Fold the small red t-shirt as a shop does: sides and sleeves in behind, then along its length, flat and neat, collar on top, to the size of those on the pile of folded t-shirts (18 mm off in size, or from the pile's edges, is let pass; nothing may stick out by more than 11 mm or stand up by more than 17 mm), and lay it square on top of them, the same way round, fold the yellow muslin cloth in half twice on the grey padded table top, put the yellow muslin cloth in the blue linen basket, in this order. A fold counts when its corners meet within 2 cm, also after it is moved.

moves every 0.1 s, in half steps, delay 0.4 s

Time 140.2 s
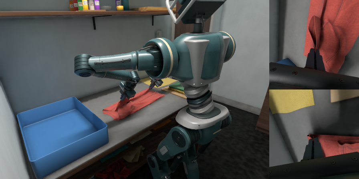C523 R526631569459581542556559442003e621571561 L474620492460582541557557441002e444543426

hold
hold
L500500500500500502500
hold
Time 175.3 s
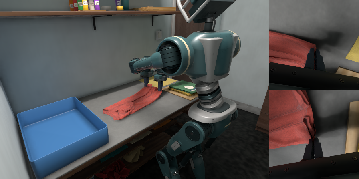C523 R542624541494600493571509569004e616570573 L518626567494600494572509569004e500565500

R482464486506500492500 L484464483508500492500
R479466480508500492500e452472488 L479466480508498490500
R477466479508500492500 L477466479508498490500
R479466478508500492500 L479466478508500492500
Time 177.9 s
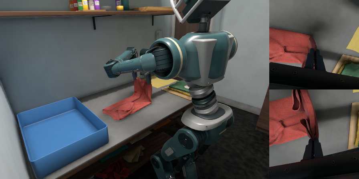C523 R520603519510599510571486569004e579553556 L496604545511599510571485569004e467560470

B494537500
B494536500
B495535500
B495533500
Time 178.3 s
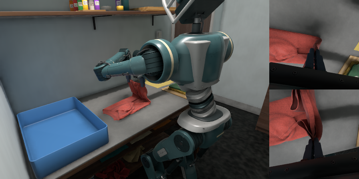C523 R508603508510599510571486569004e568553545 L484604534511599510571485569004e456560459

B495531500
B496528501
B496525501
B496521500
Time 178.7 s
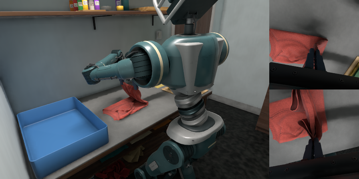C523 R497603497510599510571486569004e556553534 L473604523511599510571485569004e445560448

B497517500
B498513500
B499509500
hold
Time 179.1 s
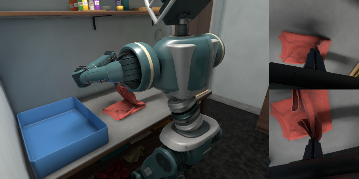C523 R488603488510599510571486569004e546553525 L464604514511599510571485569004e435560438

hold
hold
hold
hold
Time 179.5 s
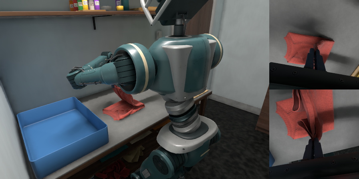C523 R484603484510599510571486569004e542553521 L460604510511599510571485569004e431560434

hold
hold
hold
R494512493505500495500e483490489 L494512493505500495500
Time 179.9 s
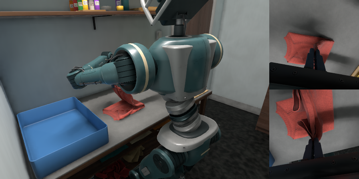C523 R484603484510599510571486569004e542553521 L460604511511599510571485569004e431560434

R489524486508500492500e469480480 L487526487510500490500
R486530485510500491500e466488475 L481530482512500489500
R487530487510500490500 L484530483512500489500
R489528486508500490500 L486528485510502490500
R488528484510500490500 L486528483510502490500
R488530484510500490500 L484528483512500489500
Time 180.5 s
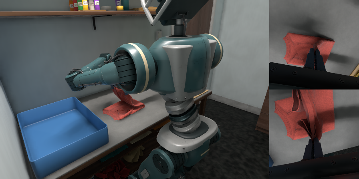C523 R483605483513598513571482568004e538551518 L459607509514598514570480569004e429563430

R488530484510500491500 L484530483512500489500
R489528488508500492500 L487530487510500490500
R492528492507500494500 L491528490508500492500
R492530492505500495500 L492528492508500492500
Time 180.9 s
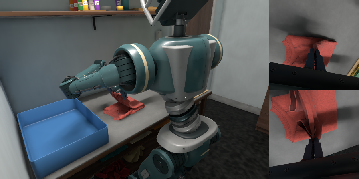C523 R480612480521596520569471567004e531552511 L456613506522595521568469566004e426568421

R492528492505500495500 L490528492508500492500
R492526492507500494500 L492528492506500492500
R492528492507500494500 L491530490506500492500
R492528492505498495500 L491528490508500492500
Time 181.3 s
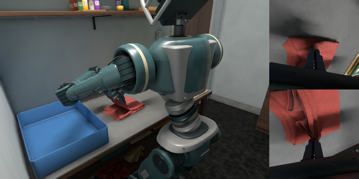C523 R478619477527593526567463564004e525555504 L453620503529591528566459563004e425572412

R492528492505498495500 L492528492508500492500
R492528492507500494500e492534463 L492528492508500492500
R496524491505500495500e508570461 L492526492506500492500
R501514494503500497500e513560476 L495516495
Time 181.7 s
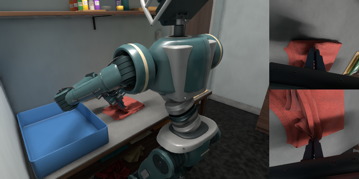C523 R476625475531590530565457562004e522559497 L451626501535588533563452561004e425575407

Re506524490 L500506498502500500500
R500500502 L500500500
hold
R500500500500500498500
